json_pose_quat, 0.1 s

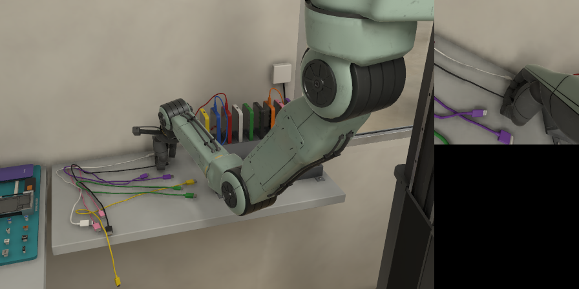R 431 -626 847, 12 1 -99, 13 -99 0, 0, tips 23 48 128, 25 62 131, 8 52 86, -14 49 77. Camera 285 672 1612, -2 -88 -47, -100 2 -1
{"arm": {"position": [0.431, -0.626, 0.847], "rotation": [0.003, -0.996, -0.067, -0.060], "gripper": 0.000, "thumb": [0.023, 0.048, 0.128], "index": [0.025, 0.062, 0.131], "middle": [0.008, 0.052, 0.086], "ring": [-0.014, 0.049, 0.077]}}

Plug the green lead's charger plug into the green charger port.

{"arm": {"position": [0.431, -0.625, 0.844], "rotation": [0.005, -0.996, -0.067, -0.059], "gripper": 0.001, "thumb": [0.028, 0.077, 0.107], "index": [0.032, 0.036, 0.108], "middle": [0.008, 0.052, 0.082], "ring": [-0.014, 0.049, 0.074]}}
